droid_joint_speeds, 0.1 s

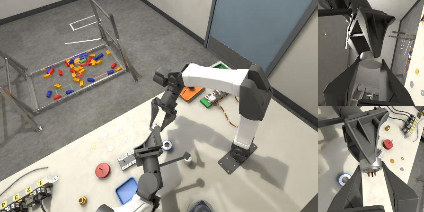R joints 18 12 96 64 37 61, 318 -47 198, -17 78 -60, 67 53 51, 44. L joints 63 7 156 -86 128 76, 307 -37 190, 89 -42 18, 20 2 -98, 44. Camera 68 84 752, 48 -29 -83, -60 -80 -7

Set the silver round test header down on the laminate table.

[0.00, 0.00, 0.00, 0.00, 0.00, 0.00, 0.55, 0.00, 0.00, 0.00, 0.00, 0.00, 0.00, 0.10]
